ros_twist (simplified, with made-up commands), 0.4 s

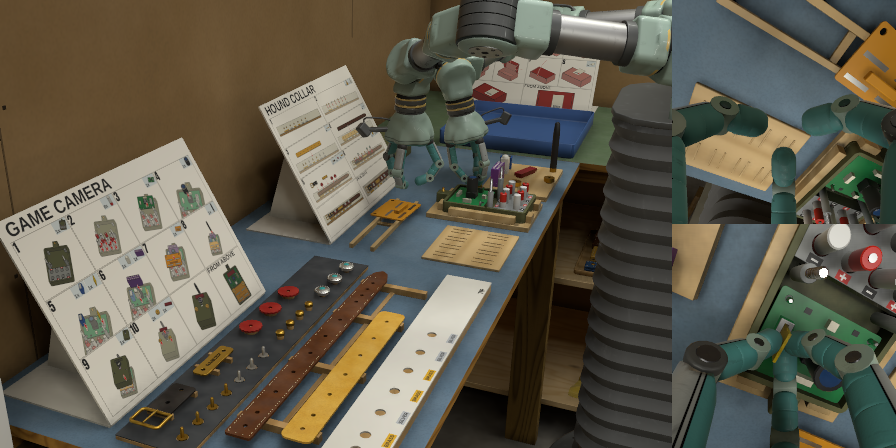R 480 -40 63, -25 -3 -97, 4 100 -4, 1, tips 0 -10 147, 6 5 147, -6 5 146. L 559 185 112, 0 0 -100, 86 -51 0, 27, tips 0 22 133, 18 -10 132, -18 -11 133. Base. Camera 70 1642 663, 37 -85 -38, -92 -40 0

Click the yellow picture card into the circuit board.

right_twist: {linear: {x: 0.000, y: 0.000, z: 0.000}, angular: {x: 0.00, y: 0.00, z: 0.00}}
right_gripper: {position: 0.009}
right_thumb: {thumb_x: 0.000, thumb_y: -0.011, thumb_z: -0.001}
right_index: {index_x: 0.007, index_y: 0.004, index_z: -0.001}
right_middle: {middle_x: -0.010, middle_y: 0.006, middle_z: 0.001}
left_twist: {linear: {x: 0.000, y: 0.000, z: 0.000}, angular: {x: 0.00, y: 0.00, z: 0.00}}
left_gripper: {position: 0.027}
left_thumb: {thumb_x: 0.000, thumb_y: 0.000, thumb_z: 0.000}
left_index: {index_x: 0.000, index_y: 0.000, index_z: 0.000}
left_middle: {middle_x: 0.000, middle_y: 0.000, middle_z: 0.000}
cmd_vel: {linear: {x: 0.000, y: 0.000}, angular: {z: 0.000}}
